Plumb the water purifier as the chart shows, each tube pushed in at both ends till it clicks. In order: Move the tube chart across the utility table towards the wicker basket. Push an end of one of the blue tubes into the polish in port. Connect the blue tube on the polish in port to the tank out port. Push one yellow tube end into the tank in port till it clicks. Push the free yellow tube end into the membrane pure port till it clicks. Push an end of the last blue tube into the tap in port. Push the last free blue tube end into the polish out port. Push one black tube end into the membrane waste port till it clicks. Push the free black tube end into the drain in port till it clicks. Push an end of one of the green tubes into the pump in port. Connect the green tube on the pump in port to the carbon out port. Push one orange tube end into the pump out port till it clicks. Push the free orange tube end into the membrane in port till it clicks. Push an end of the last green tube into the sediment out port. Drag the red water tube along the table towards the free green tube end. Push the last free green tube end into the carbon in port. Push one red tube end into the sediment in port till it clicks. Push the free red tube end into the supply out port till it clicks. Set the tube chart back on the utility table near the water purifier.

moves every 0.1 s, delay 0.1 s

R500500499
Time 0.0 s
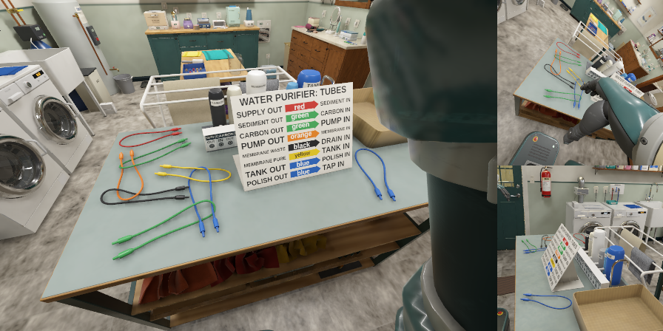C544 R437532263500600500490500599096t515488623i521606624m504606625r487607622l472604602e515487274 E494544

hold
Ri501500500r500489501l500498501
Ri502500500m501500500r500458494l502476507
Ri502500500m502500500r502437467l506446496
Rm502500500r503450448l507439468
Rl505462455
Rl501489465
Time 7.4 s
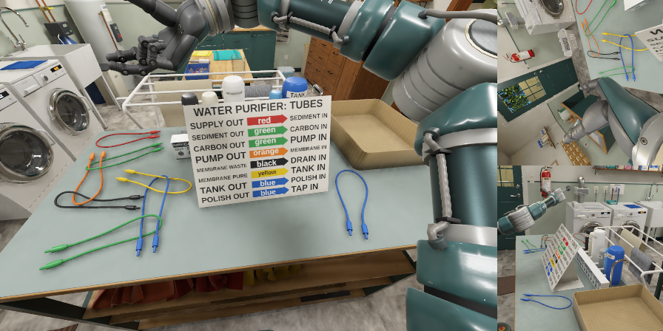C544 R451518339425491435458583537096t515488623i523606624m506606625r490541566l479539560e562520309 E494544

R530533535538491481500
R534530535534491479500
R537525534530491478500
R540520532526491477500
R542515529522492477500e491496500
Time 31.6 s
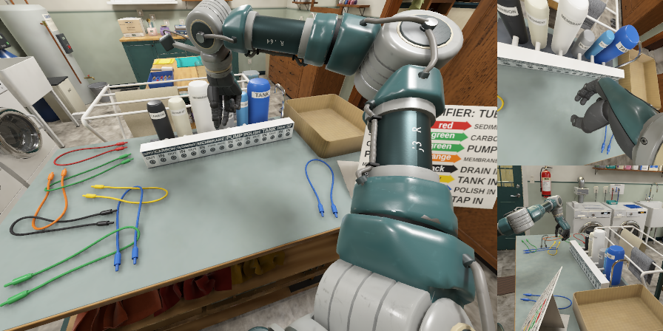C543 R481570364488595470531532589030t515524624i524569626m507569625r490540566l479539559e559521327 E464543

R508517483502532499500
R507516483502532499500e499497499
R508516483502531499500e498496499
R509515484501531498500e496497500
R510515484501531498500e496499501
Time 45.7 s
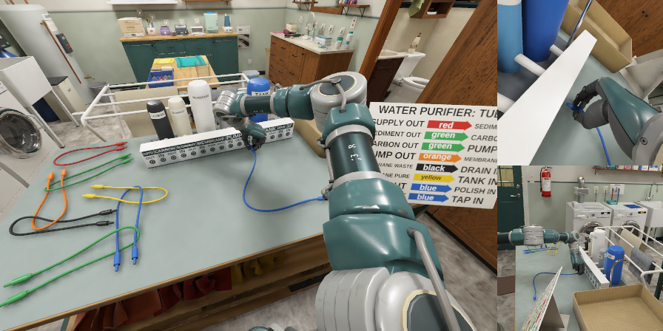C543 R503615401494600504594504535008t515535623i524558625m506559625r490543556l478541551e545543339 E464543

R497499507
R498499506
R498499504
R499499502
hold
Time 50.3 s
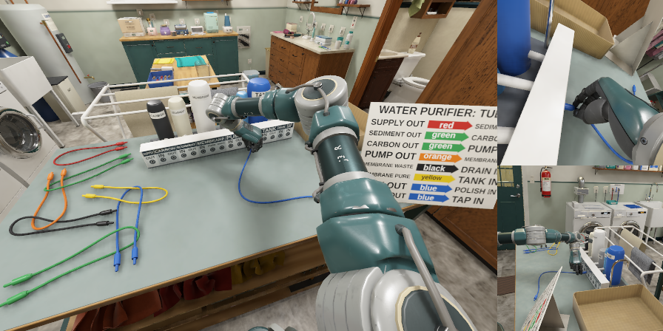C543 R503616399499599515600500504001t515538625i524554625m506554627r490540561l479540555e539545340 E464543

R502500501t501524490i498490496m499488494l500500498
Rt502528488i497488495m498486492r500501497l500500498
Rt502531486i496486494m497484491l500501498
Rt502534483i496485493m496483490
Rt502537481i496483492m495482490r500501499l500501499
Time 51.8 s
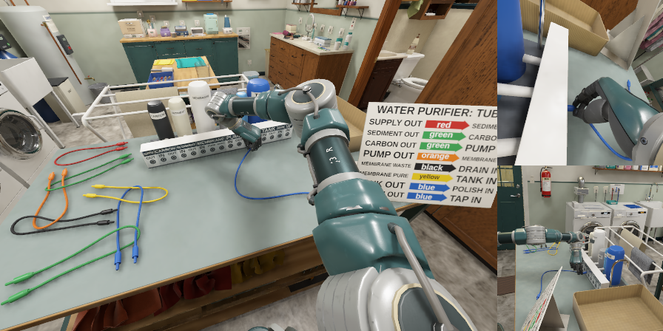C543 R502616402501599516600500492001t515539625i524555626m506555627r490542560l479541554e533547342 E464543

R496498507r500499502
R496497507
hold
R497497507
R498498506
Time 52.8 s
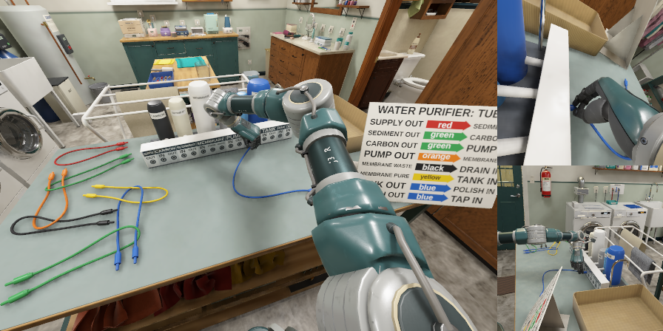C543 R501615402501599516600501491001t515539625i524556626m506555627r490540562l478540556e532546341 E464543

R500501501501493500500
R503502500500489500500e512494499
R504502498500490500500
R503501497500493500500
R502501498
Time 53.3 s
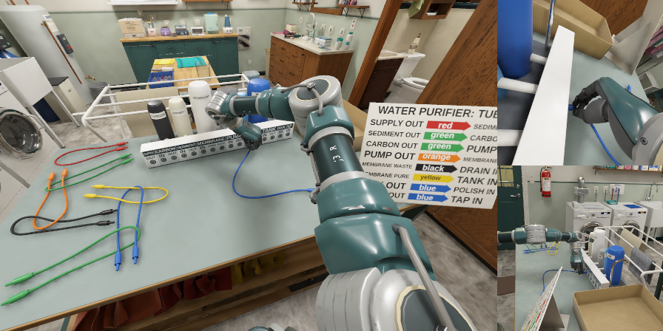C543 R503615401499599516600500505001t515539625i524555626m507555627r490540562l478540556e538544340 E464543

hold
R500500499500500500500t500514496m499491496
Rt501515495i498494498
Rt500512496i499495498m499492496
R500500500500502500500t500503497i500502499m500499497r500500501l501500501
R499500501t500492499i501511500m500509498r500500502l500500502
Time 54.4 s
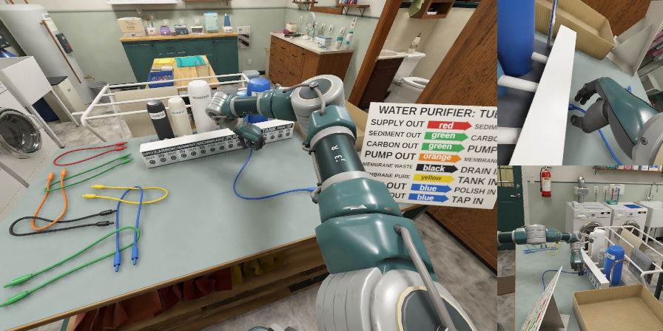C543 R502615401499599515600500505031t515523624i524569625m507570625r490540565l478540559e538544339 E464543

R506477484497489501500t500501500
R511478472496485501500
R513484464496483501500
R513488464496485501500
R510492472496489501500
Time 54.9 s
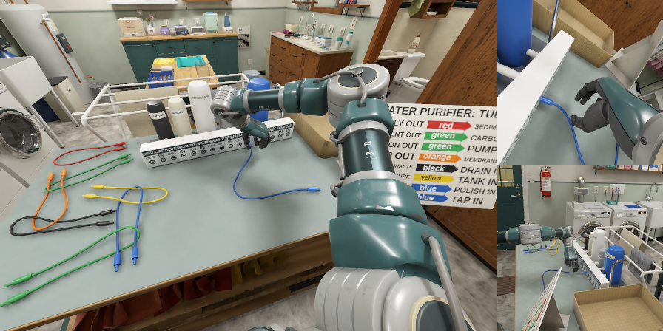C543 R507606387495599509596503529030t515524624i524569626m507570625r490540566l478540559e556538335 E464543

R505496485498494500500
R500498495499498500500
hold
hold
hold
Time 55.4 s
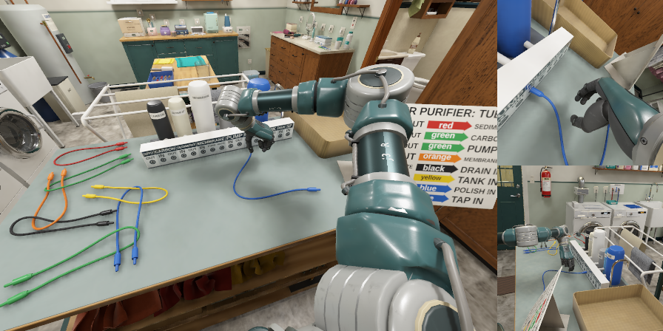C543 R508605384494600506594504534030t515524624i524569626m507570625r490540566l478540559e559538334 E464543

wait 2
R500498498
R500492498e499491500
R500485498e499483500
R500481499e499480500
R500485499e500486500
R500492499e500493500
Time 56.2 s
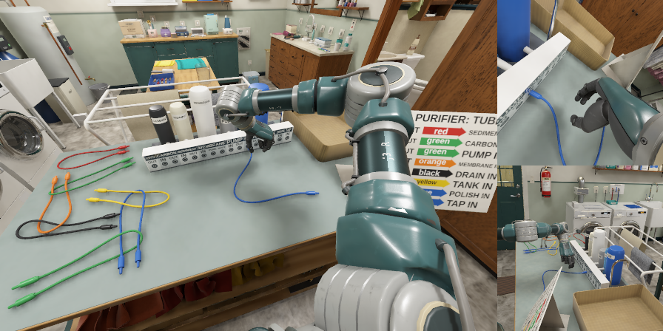C543 R509605384494600506594504534030t515524624i524569626m507570625r490540566l478540559e559537334 E464543

hold
hold
hold
hold
R507501492500507500500
R514503486500516500500
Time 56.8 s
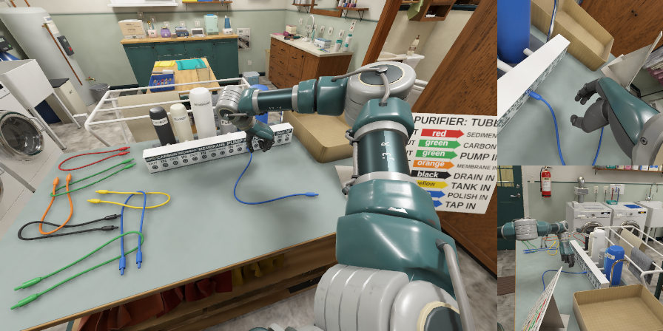C543 R509605383494600506595504531030t515524624i524569626m507570625r490540566l478540559e560537334 E464543

R520505481500524500500
R521506480500528501500
R521506480500531502500
R520506481500531502500
R519505482500531502500
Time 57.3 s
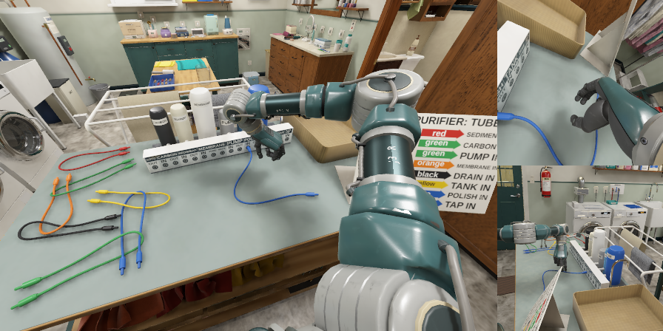C543 R519608375495599509599506487030t515524624i524569626m507570625r490540566l478540559e566541332 E464543

R518505483500531503500
R517504484500531504500e517506493
R517505484500531504500
R517504484501531505500
R517505484501530506500
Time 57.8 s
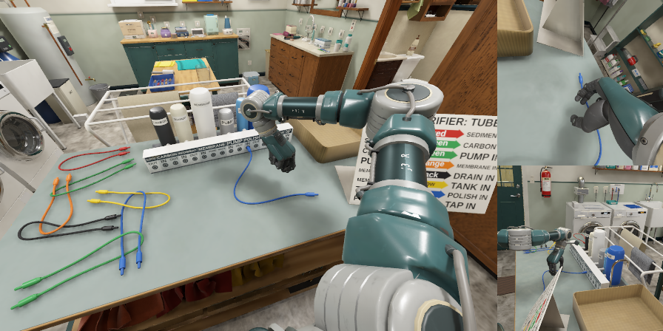C543 R529611366495599513573513433030t515524624i524569626m507570625r490540566l478540559e576545328 E464543

R517504484501530506500
R517504484501530506500
R517504484500530505500
R517505484498530504500
R518506483494528500500
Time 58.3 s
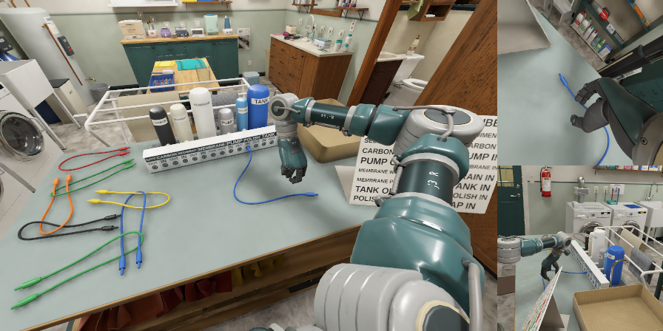C543 R538614359493598517526518405030t515524624i524569626m507570625r490540566l478540559e590553319 E464543

R518506483490525496500
R517505485488517493500
R515504487489509493500
R509502491493504495500
hold
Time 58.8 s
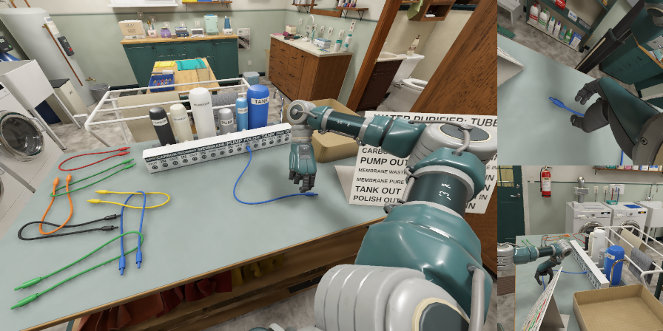C543 R546616352505600501500501400030t515524624i524569626m507570625r490540566l478540559e592556316 E464543

hold
hold
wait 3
R508507499t500505500i500495500m500495500
R516515499
R519519499t500505500i500495500m500495500
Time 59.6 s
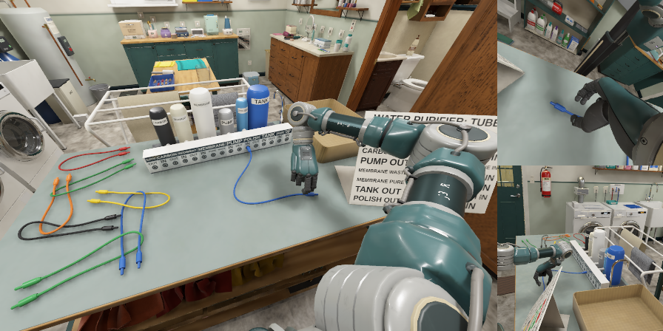C543 R550619352506600500499500400023t515528624i524566626m507566625r490540566l478540559e594557315 E464543

R515518499t500502500i500498500m500499500
R508516499t500508498i499495499m499497499r500500499l501500499
R503514499t500501500i500498500m500499500r500500501l501499500
R500512499t501507498i500495499m500496499r500500499l501500499
R499510498t500497501i500502500m500500501r500500501l500500501
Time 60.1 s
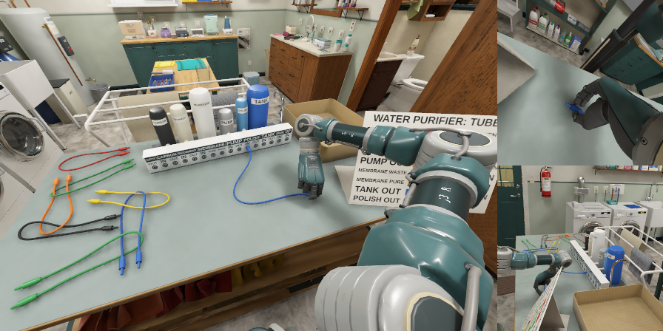C543 R554628352506600500499500400013t515533624i524561625m506563625r490540566l479539559e594558314 E464543

R499505498i500502500
Rt499496501i500502501m500500501
R500502499i500502501m500497501
hold
Rm500497501
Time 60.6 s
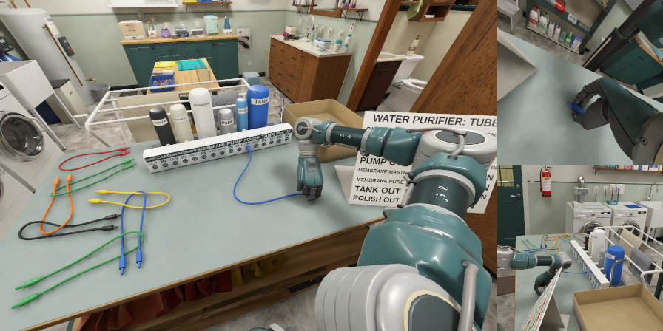C543 R554628352506600500499500400014t515532624i523561625m506560625r490540566l479539560e594558315 E464543

Rt500499500i501500500m500501500
Rt500507498i500496499m500498499r500500499l500500499
Rt501515496i499493498m500495498r500500497l500500497
Rt502519494i498490497m499492497l501500497
Rt501515495r500500497
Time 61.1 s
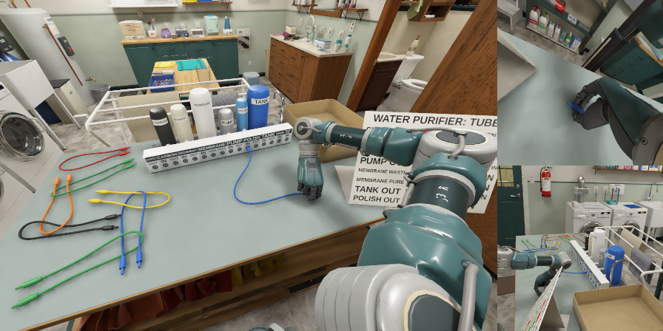C543 R554628352506600500499500400009t516535623i523561625m506559624r490540564l478539558e594558315 E464543

Rt501515495i499490497m499491497r500500497l501501498
Rl501500498
Rr500500497l500500498
Rr500500497l500500498
Rt501512496i499494498m500494497r500500498
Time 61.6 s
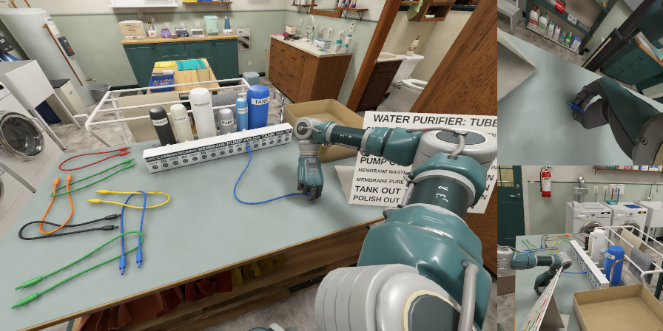C543 R554628352506600500499500400008t516535623i524559625m506558624r490540560l479540555e594558315 E464543

Rt500504499i500498499m500498499r500500501l501500500
R500501500t500499500i500501500m500501500l500500501
R500500500t500499500i500501500m500501500
R500499499500501500500t500498500i500502500m500502500l500500501
R499499499500504500500
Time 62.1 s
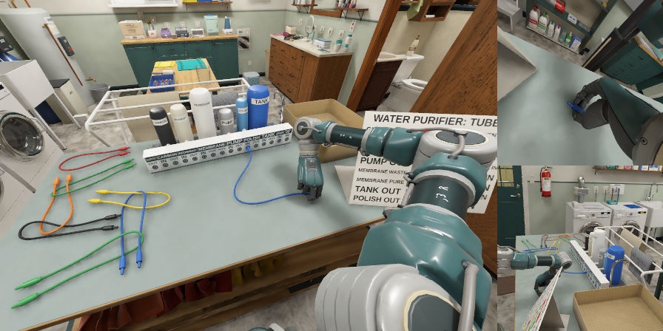C543 R554628352506600500499500400012t515533624i524561625m506560624r490540561l479540555e594558315 E464543

R498499499500507500500
R498500499t500499500
R499501499
R499502499
hold
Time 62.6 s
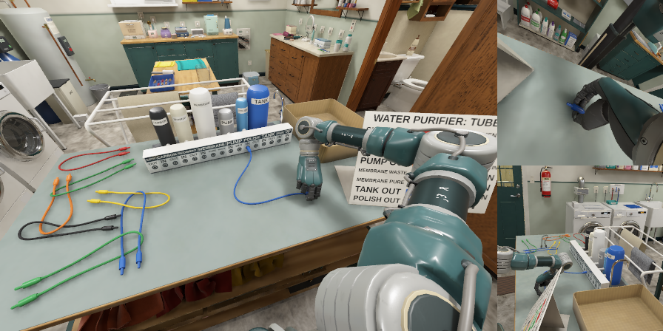C543 R554628352506600500493500400014t516533623i524562625m506561624r490540561l479540555e594558315 E464543

hold
Rt499500501i500499501m500500502r500500505l500499505
Rt499502501i500497501m501498501
Ri500496500m501497501
R500503499t499499500i500494499m500501500
Ri500494500
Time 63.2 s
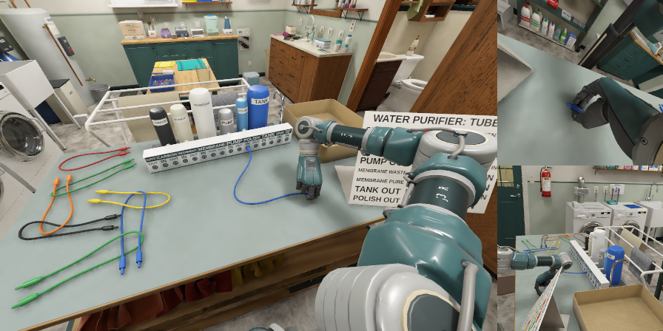C543 R554628352506600500493500400011t516533625i524559625m507560625r490540566l478539560e594558315 E464543

Rt499505499i499498500m500498500
Rt500513496i498496498m500494498r500500498l501501498
Rt502521493i498493497m500491497r500500497
Rt503521492i498491496m499491496l501500497
Rt503520493r500500497l500500497
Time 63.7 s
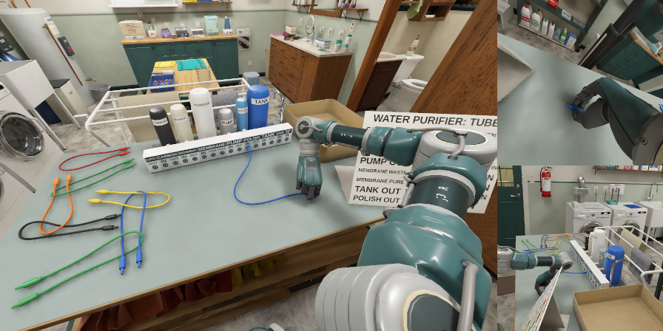C543 R554628352506600499493500400008t515535624i524558625m507559625r490540563l479540558e594558315 E464543

Rr500500497
Rr500500497l500500498
Rt503519493r500500497l501501498
R499500499
R493489499502500501500r500501497l500501498
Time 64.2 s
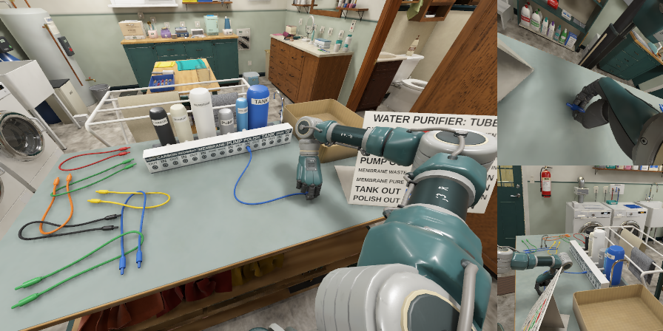C543 R554628352506600500493500400008t515535624i523558625m506559624r491540559l479540554e594558315 E464543

R484477500503497501500
R471475500504486502500
R460482501503475501500r499501499l500501498
R458490502502470500500e468482527
R462494502501469499500e466482526
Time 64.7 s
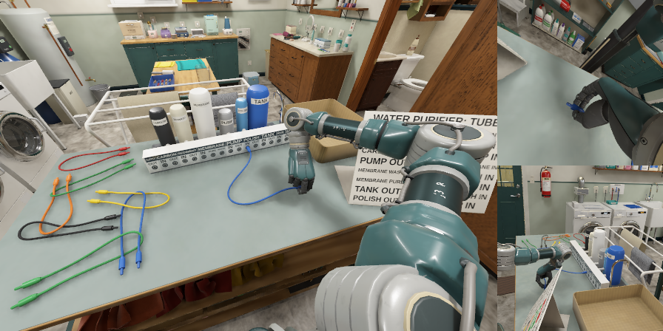C543 R538619353503600506522505403008t516535624i523558625m506559625r490541557l478542551e586553322 E464543

R466495503500469498500r500502499e465487524
R468497504499468498500e464489522
R471497509500468498500
R476496515500469498500
R484495521500469499500
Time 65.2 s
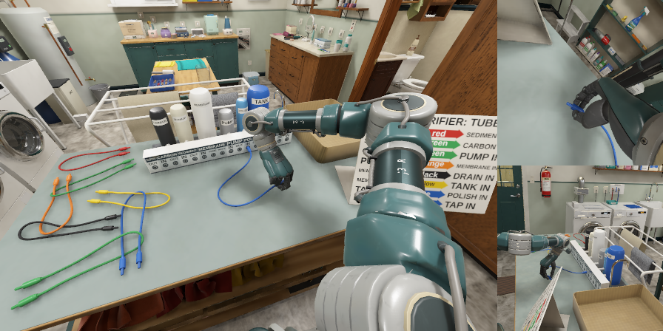C543 R524618357503600507568503426008t516535624i523558625m506559624r490543556l478542551e568547332 E464543

R493495526501469500500
R503495528501469501500
R510496529501468501500
R516497529501468500500
R519497529502468500500e516497492
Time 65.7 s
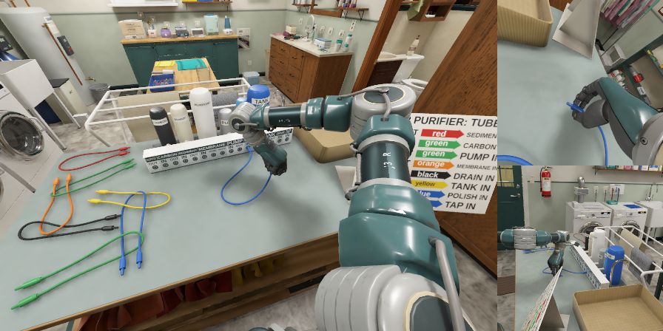C543 R524616373498600507598503480008t516535624i523558625m506559624r490543556l478542551e567546333 E464543

R522496530501469500500
R524496531501470501500
R524497530501477501500
R521498525501484500500t501518493
R512498515501492500500
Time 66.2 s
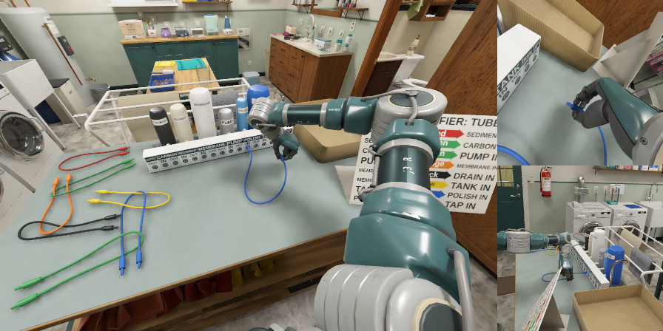C543 R534614388495600506597504523008t516535624i523558625m506558624r490543556l478542551e576546328 E464543

hold
R500499499
hold
hold
hold
hold
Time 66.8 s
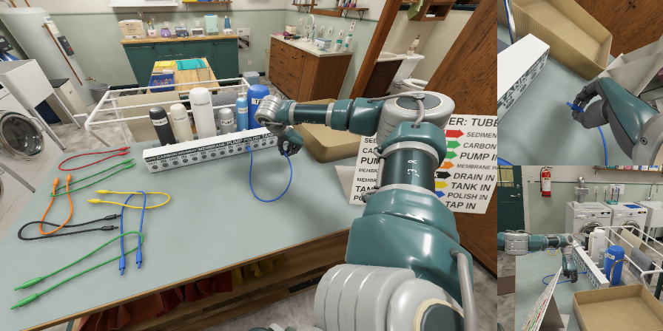C543 R536614391494600507596504527008t516535624i523558625m506558624r490543556l478542551e577547327 E464543

R496505511499498499500
R492511524499496499500
R488514532498495499500e472507516
R488514532498495499500e472512515
R490511527
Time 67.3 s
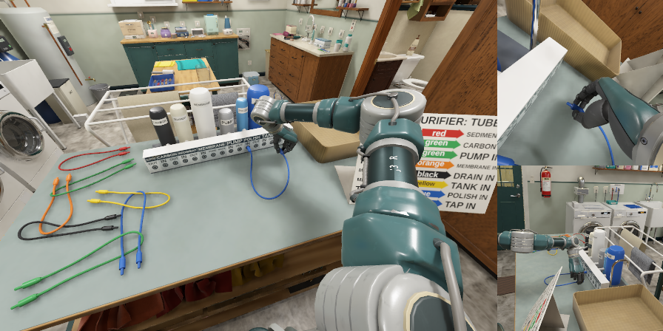C543 R532620402496600503594503533008t516535624i523558625m506558624r490543556l478542551e567549333 E464543

R493506521
R496501511
R498499503
hold
hold
hold
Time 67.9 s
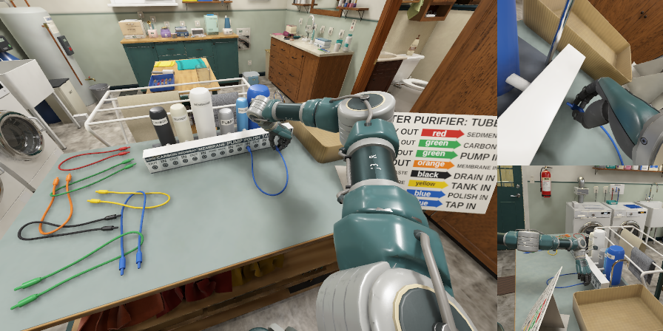C543 R530622408495600503594503534008t516535624i523558625m506558624r490543556l478542551e561550336 E464543

R498499504
R497499508
R496499509t500518494
R497499507
R498499505
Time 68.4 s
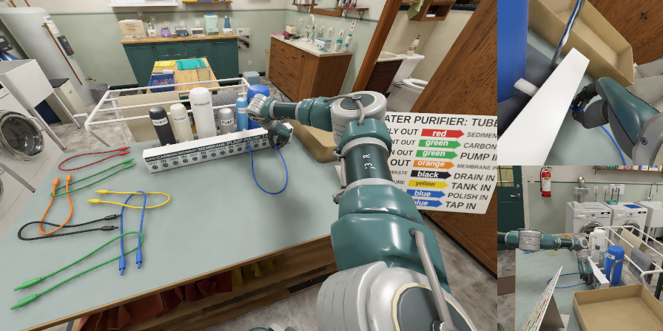C543 R529622413495600503594503534008t515535624i523558625m506559624r490543556l478542551e557551337 E464543

R498499504
hold
hold
hold
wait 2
R500499499500501500500t501522491i498488495m500490495
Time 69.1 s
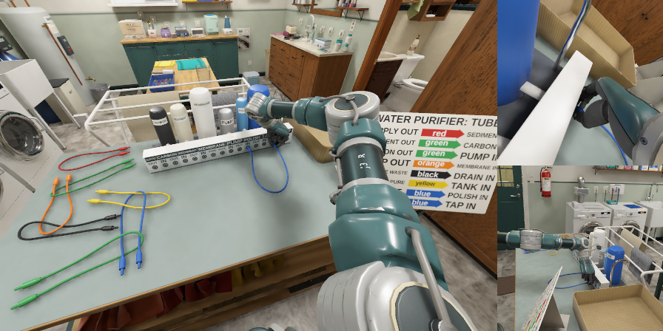C543 R528622414495600503594503534008t515535624i523558625m506559624r490543556l478542551e555551337 E464543

Rt503531486i497484493m499486493
R498499500500502500500t503532485i497483493m499485492
R498498501501503500500
R497498503501505500500
R497499505501505501500
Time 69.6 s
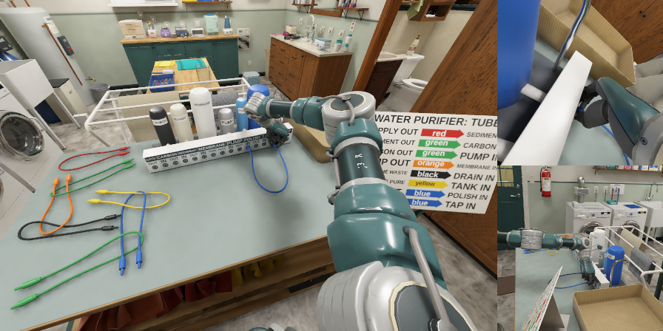C543 R528622415496600504596503528007t514535624i523557625m505558624r490543556l478542551e553552339 E464543

hold
R498498503
Rt507532484m501484492
hold
hold
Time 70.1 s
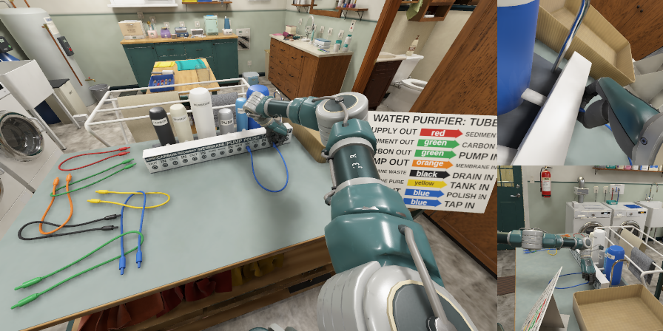C543 R527622416495600504596504527007t513536624i523557625m509558624r490543556l478542551e551552339 E464543

hold
hold
R498498499t504519494i499491497m497490496
R499498498t500502500i500499500m499499500
R499498497500500500500t500499500i500501500m500501500
